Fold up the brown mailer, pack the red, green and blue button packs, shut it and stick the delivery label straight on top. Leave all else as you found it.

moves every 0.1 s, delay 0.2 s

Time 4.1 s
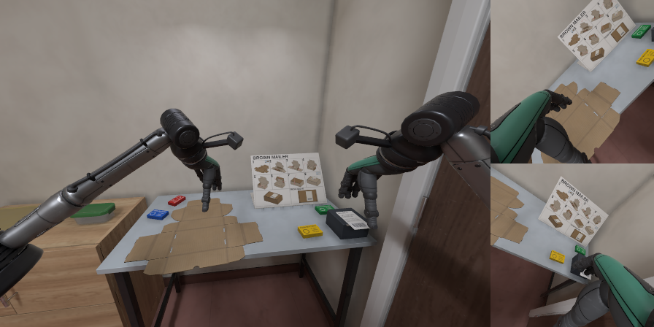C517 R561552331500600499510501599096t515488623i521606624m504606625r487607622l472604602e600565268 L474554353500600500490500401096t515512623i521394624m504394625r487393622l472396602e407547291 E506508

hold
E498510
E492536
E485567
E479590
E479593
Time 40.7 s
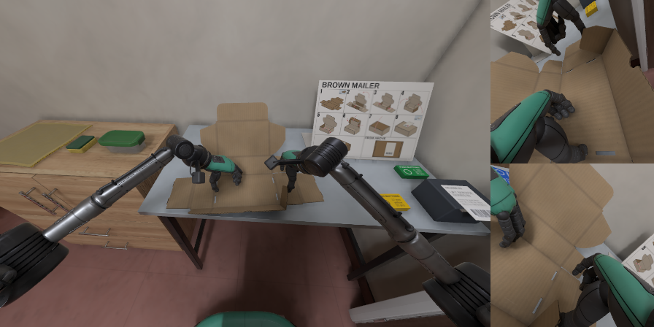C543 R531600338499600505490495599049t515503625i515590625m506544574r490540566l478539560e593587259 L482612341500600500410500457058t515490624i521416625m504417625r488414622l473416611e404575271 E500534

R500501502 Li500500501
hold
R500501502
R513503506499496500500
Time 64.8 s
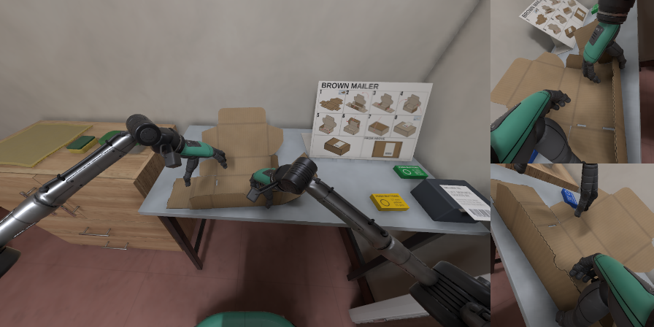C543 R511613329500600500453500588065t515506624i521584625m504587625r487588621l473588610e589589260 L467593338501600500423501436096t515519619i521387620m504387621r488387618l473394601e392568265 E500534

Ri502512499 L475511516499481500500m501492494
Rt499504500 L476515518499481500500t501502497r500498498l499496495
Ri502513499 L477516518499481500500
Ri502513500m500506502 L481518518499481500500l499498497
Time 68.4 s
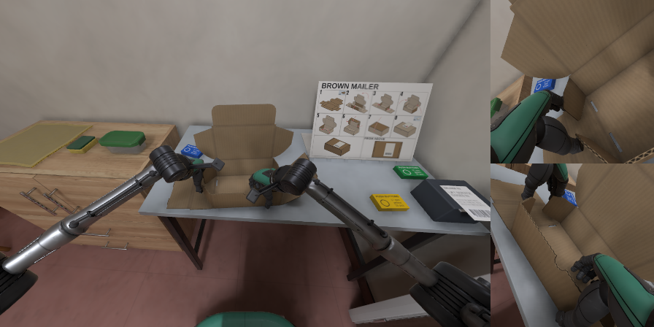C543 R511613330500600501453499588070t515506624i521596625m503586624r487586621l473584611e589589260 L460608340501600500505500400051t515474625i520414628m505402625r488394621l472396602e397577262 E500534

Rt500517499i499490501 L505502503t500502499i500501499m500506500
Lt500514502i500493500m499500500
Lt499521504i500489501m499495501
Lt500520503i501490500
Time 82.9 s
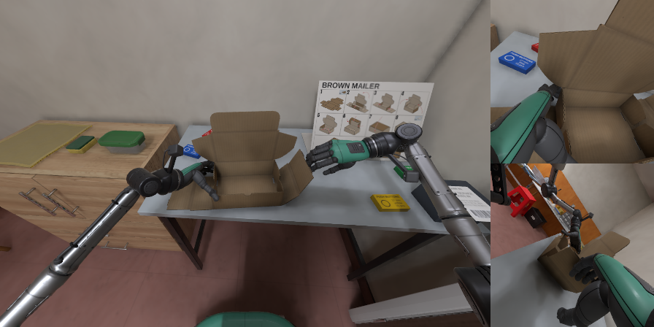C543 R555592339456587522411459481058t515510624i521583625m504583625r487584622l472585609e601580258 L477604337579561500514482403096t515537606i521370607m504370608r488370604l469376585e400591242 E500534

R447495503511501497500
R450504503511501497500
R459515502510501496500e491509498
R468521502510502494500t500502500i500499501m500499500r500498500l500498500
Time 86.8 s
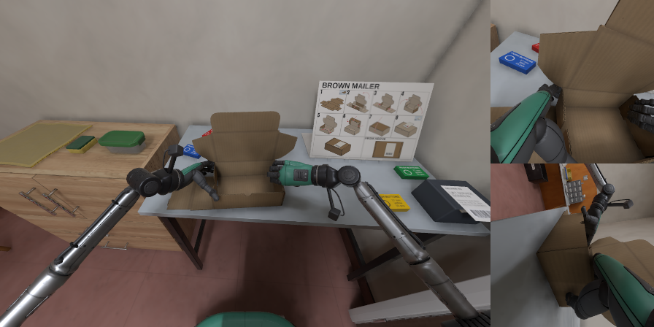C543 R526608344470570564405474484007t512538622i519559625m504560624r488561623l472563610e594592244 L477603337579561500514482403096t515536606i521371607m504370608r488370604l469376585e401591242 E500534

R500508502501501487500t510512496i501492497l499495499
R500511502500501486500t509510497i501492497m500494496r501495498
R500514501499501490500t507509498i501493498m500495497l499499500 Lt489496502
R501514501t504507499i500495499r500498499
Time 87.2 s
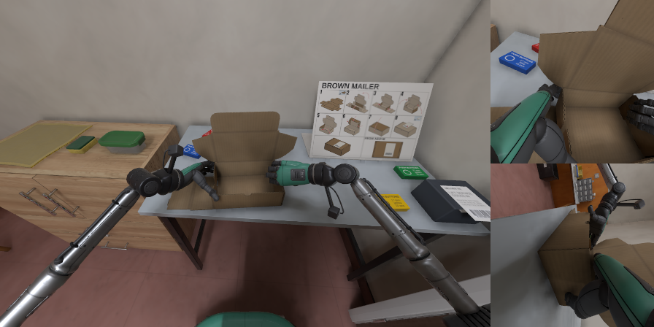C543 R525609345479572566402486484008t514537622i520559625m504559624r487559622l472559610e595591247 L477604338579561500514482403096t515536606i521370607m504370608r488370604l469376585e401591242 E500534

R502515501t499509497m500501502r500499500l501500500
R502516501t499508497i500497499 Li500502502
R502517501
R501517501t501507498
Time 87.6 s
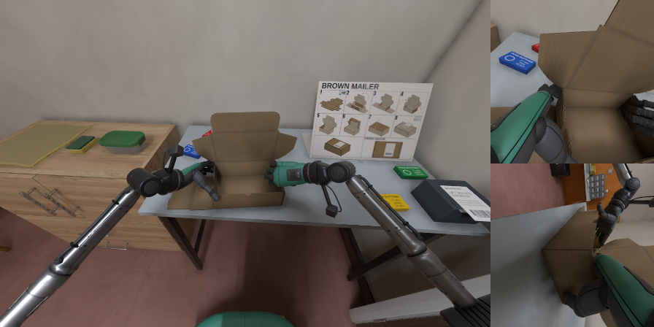C543 R526610345485574566401494485006t517537623i521557624m504557622r487557621l471558609e596590249 L477604338579561500514482403096t515536606i521370607m504370608r488370604l469376585e401591242 E500534

Ri500497499
hold
Rt502507498 Li500503501
hold
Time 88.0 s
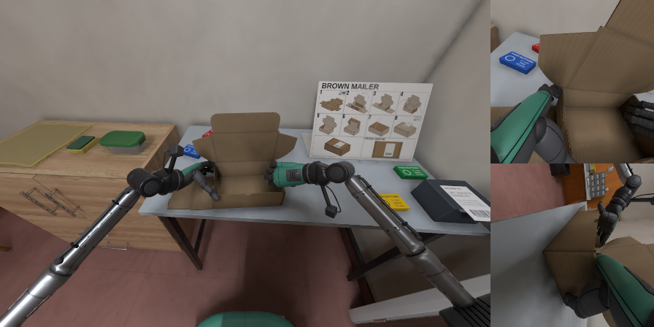C543 R526611345486575564401494486007t514537623i521557624m504559624r487557622l472558609e595590249 L477604338579561501515482403096t515536606i521370607m504370608r488370604l469376585e401591242 E500534

Rt503510497i499496499m500499500r500498499 L500506503501501499500
Rt504522491i499490496m500496498r501497499l501499500 L500504507496500496500i501501501
Rt506532484i499484493m501493497r501495498 L497500511492499494500
L481498509494498494500i501500500
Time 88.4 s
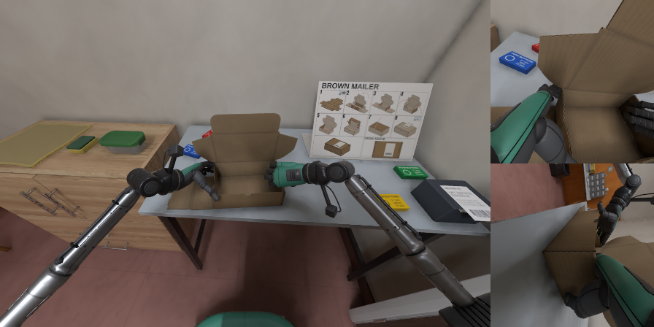C543 R526611345486576564401494486007t514536623i521557625m504558624r487557621l472558609e595590249 L477603338580561500514482403096t515536606i521371607m504370608r488370604l469376585e401591242 E500534

Rt506533483i499483492m501493497l500498499 L462495504500498495500t495497501i500498499
Rm500493497 L453489493507499498500t499498501
L453484486512500501500t507502499
R501514502 L458487482511501503500t509503499
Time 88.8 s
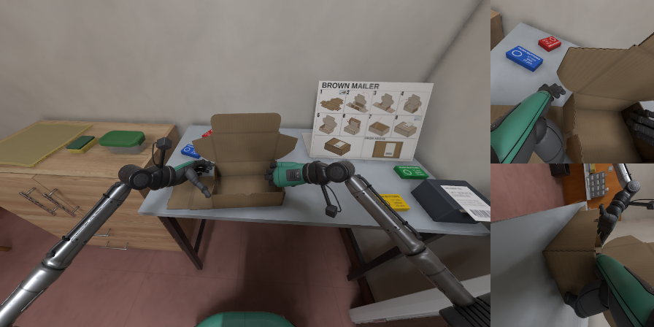C543 R526611344487576564401494486004t514538622i520556624m505557623r488556621l473557609e595590249 L470602339584554498515473405096t505533608i522372608m504370608r488370604l469376585e398589241 E500534

L462494481507502502500t508503498
L464499481505503501500
L464500481505503501500
L464501481504503501500
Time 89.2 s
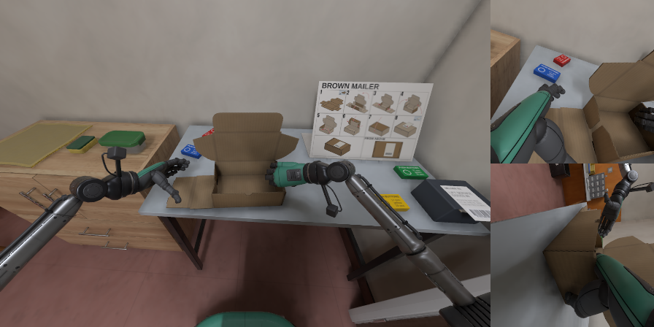C543 R526611345486576563401494485004t513538623i518556624m504557623r488556621l472557609e596590249 L451597332582556505514488402096t513535607i521370607m504370608r488370604l469376585e387581226 E500534

R501514502504499500500 L466504481504504501500
R501514502504499503500 L470513482504504501500
R502514502503499505500 L475519485504503500500
R502514502503500506500 L485515492502502500500
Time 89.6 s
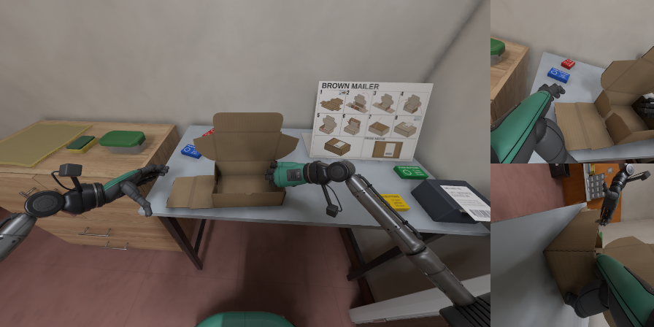C543 R526611345486576563401494485004t513538623i518556624m504557623r488556621l472557609e596590249 L437596323582557505510496401096t515536606i521370607m504370608r488370604l469376585e386578213 E500534

R502514502503500507500 L495506498
R503514502503499507500
R503514502503499507500
R502514502503500507500
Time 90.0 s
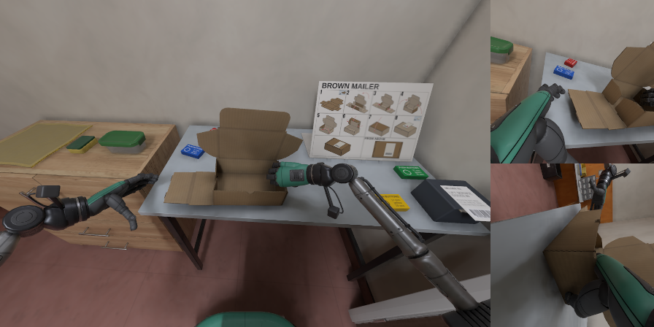C543 R526611345479575563402485485004t513538623i517556624m504557624r488556621l472557609e596591247 L430601318582557505507500400096t515536606i521370607m504370608r488370604l469376585e390581207 E500534

R501514502503501507500
R501514502
hold
hold
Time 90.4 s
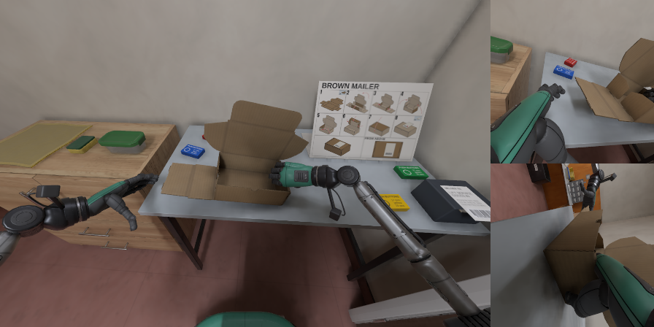C543 R527611345471573562404474485004t513539622i517557624m504557624r488556621l472556609e595592245 L430601318582557505506500400096t515536606i521370607m504370608r488370604l469376585e390581207 E500534

R499513502
hold
L500502503
L501502504
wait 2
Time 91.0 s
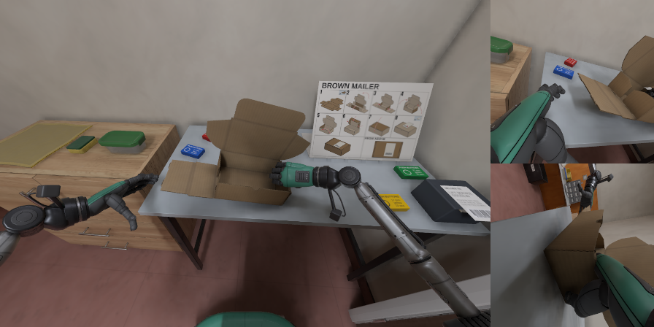C543 R527611345470572562405473485003t514539622i517557624m504557624r488556621l472556609e595592245 L430602318582557505506500400096t515536606i521370607m504370608r488370604l469376585e390581208 E500534

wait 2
Lt501497504i500505505m500502502r500500501
Lt502490510i500511510m499509508r500505505l500501502
Lt501484513i500517513m499513511r500514511l501506507
Lt501481512i500520512m500521514r500516513l502515514
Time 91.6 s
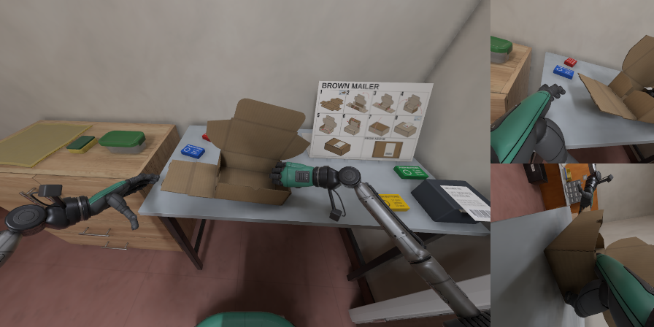C543 R527611345470572562405473485003t514539622i517557624m504557624r488556621l472556609e595592245 L430602319582557505506500400096t515535608i521372610m504371609r488369605l469376585e390581208 E500534

Lt500485508m500516510r500517512l502517515
Li500508504m500511506r500511507
Lr500508504
Lt499499501l501503502
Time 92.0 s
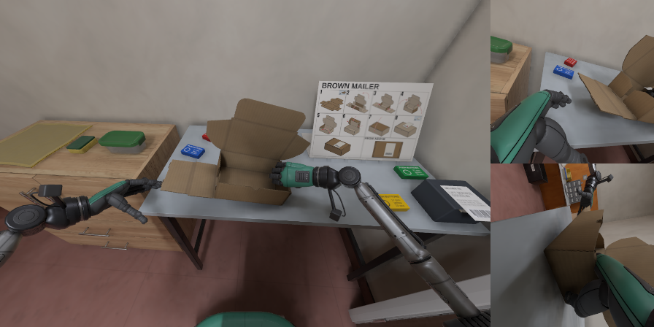C543 R527611345470572562405473485003t514539622i517557624m504557624r488556621l472556609e595592245 L430602319582557505506500400096t516515622i521393623m504391624r488388619l471391599e390581208 E500534

hold
hold
hold
L513490504t500496501i500505501m500504500r500504500l500502501
L526480505t500491502i500507502m500502500r500508500l500505503
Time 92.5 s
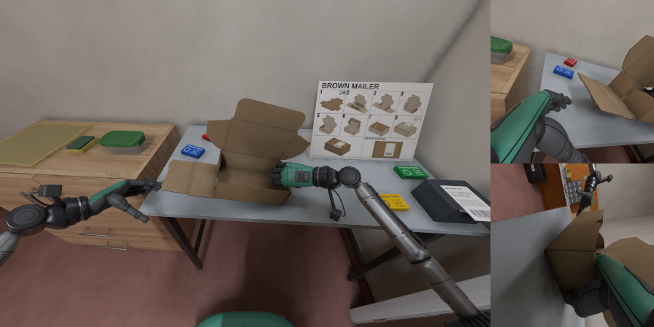C543 R527611345470572562405473485003t514539622i517557624m504557624r488556621l472556609e595592245 L430602319582557505506500400096t515512623i521394624m504394625r488393622l472396602e390581208 E500534

L528485506t500479504i499512503m500505501
L522496506501501500500t500494500i500505500m500504500r500501500l500501501
L513497506506505503500m500505500r500503500l500503502
L504492507511509506500t500504499i500499499m500504500r500504500l500504502
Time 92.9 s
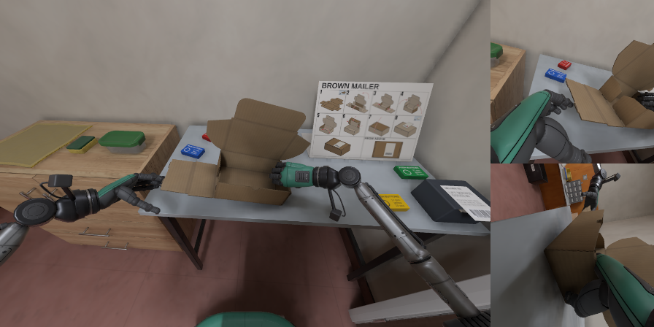C543 R527611345470572562405473485003t514539622i517557624m504557624r488556621l472556609e595592245 L439596320582558505506500400083t515499626i521404627m504398626r488401622l472400605e388579210 E500534

L500491507513512507500t500501499i500501499m500505500r500504500
L499491507513513507500t500497500i500504500m500505500r500504500l500503501
L500492507513512508500m500505500r500504500l500503501
L501491507513512508500t500494501i500503501m500502500r500506500l500504502
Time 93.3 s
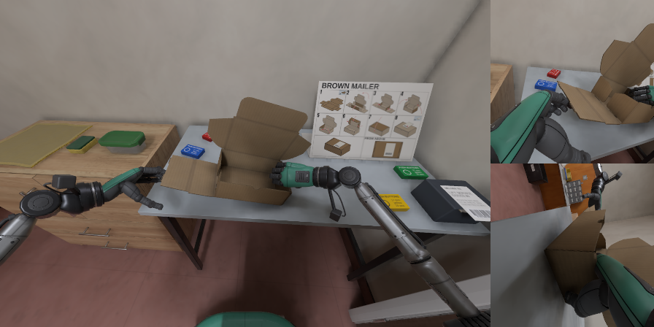C543 R527611345470572563405473485003t514539622i517558624m504557624r488556621l472556608e595592245 L441593322577563503492515402081t515501625i521405625m504404625r488404622l472404607e388580214 E500534

L502491508513513507500t500481500i500510501m500505500r500504500
L502491508513513507500t501476499i500513500m500506500r500504500l500504502
L503491509513512508500t502468495i500517499m500509499
L504491508513512508500t502473493i500517497m500513498r500504500l500504501
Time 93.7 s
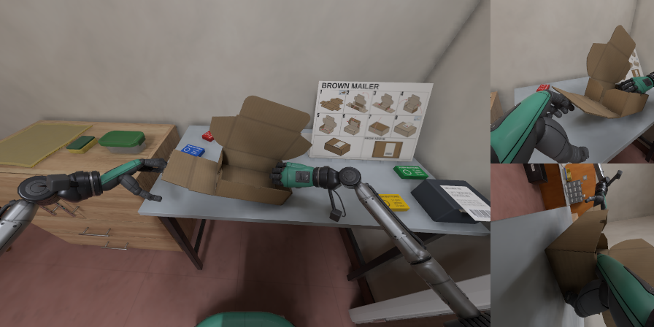C543 R528611345470572563405473485003t514539622i517558624m504557624r488556621l472556608e595592245 L441589324570571503472532410062t515489625i521413626m504409625r488410622l472408608e388581220 E500534

R497512502503501497500 L503494508513512508500t499517501i501493500m500502500l499500500
R496512502503501495500 L503498508513513507500t498520503i501492500m500504501r500508500l500506500
R496512502502500494500 L503501509513513507500t498524503i501485500m500497501r500503500l500501499
R495511502502500493500 L503502509513512507500i500491499
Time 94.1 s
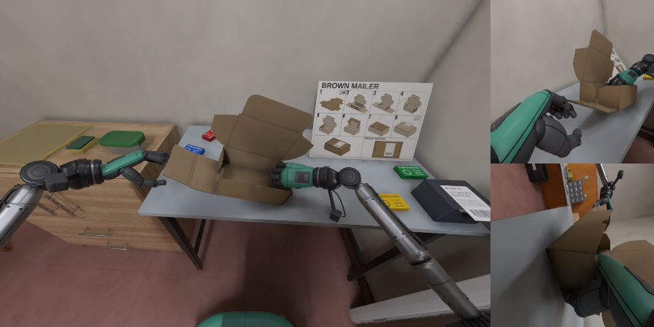C543 R527611345471571564404475485003t514539622i517558624m504557623r488555621l472556608e595592244 L442586327562578506452544424038t516474623i521423625m504418625r488414622l472413610e388582227 E500534

R495511502501501493500 L504502508513512508500i500493500
R495511501501501494500 L504502507513512508500l500499500
R496512501501500494500 L505501506513513508500i500500501
R496512501501500493500 L506502506513513508500i500502500
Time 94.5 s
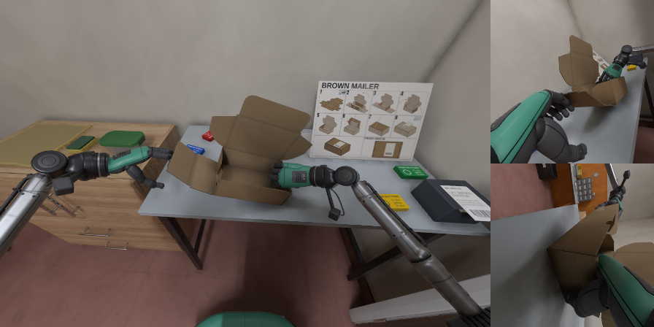C543 R527611345477573565403483485003t514539623i517557624m504556623r488554620l472556608e596591246 L443586330555583511435551444059t515489624i521412625m504417625r488416622l472415609e389583234 E500534

R496512502501500493500 L507502507513512508500i500503500
R495512502500500494500 L507502507513512508500i500504500
R496512501500500494500 L507502507513513508500i500503500
R496512501500500493500 L508502507513513507500
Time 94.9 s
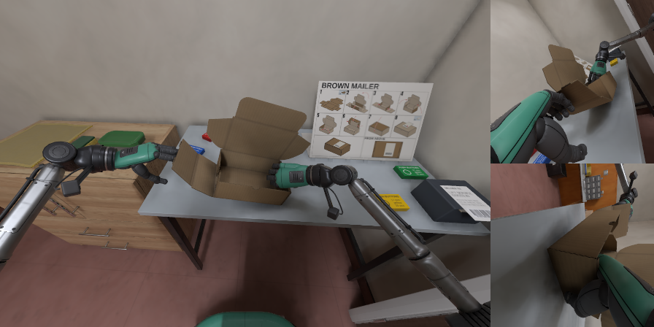C543 R527612345483573566402491484003t514538623i517557624m504556623r488553620l472556608e596590247 L445587332548586518421551467059t515489624i521414625m504417625r488416622l472414609e391583240 E500534

R496512501499500493500 L509503507513512507500
R496512501499500493500 L510503507513512508500i500501500
R497512501500500494500 L510503507513512508500m501500500
R497512501500500494500 L513502506513512507500
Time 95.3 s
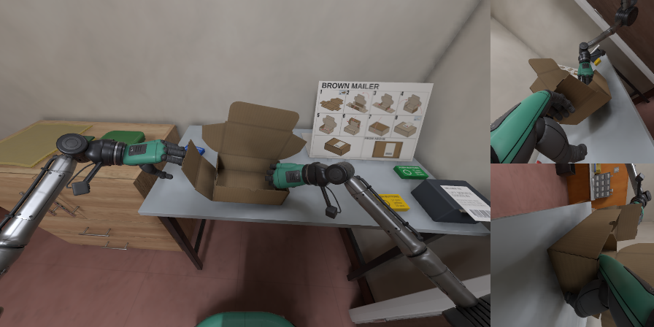C543 R526612345489574566401499485003t514538623i517557624m504556623r488553620l473556608e596590249 L449588335542587526411546492057t515489624i521416625m504417625r488416622l472414609e393583246 E500534

L526499506511507506500
L537496506508502505500
L529497504m500498500
L513499502501500501500
